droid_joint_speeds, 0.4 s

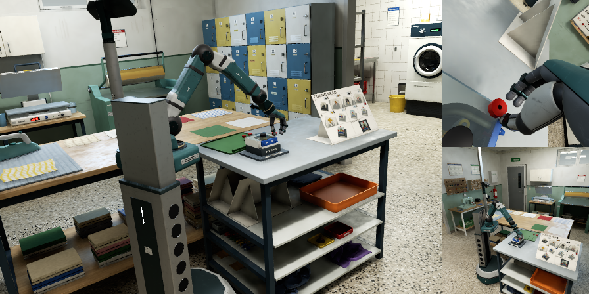R joints 27 28 107 8 0, 589 -250 114, 0 0 -100, 89 -45 0, 21, tips 15 28 124, 24 65 125, 6 64 125. Torso joints 641. Base. Camera -1038 -1169 624, 74 60 -29, 61 -79 -8

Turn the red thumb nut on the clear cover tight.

[-0.17, -0.01, 0.02, -0.01, 0.02, 0.78, 0.005, 0.002, 0.001, 0.000, 0.004, -0.002, 0.002, 0.000, -0.001, 0.000, -0.001, 0.000, -0.006]
